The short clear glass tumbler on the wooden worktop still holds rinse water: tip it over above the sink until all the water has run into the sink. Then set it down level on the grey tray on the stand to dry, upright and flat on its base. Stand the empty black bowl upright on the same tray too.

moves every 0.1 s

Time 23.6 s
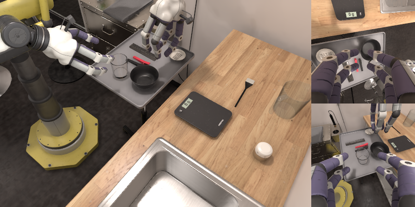C553 R441678447561566543558500418105t530435735i529565735m471565735r471435735e298615338 L504681460476595478430467436029t529527735i529472735m471472735r471527735e493605592

hold
hold
hold
hold
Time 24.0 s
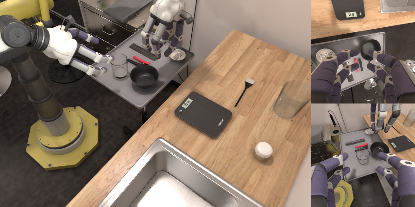C553 R441678447561566543558500418105t530435735i529565735m471565735r471435735e298615338 L504681460476595478430467436029t529527735i529472735m471472735r471527735e493605592

done
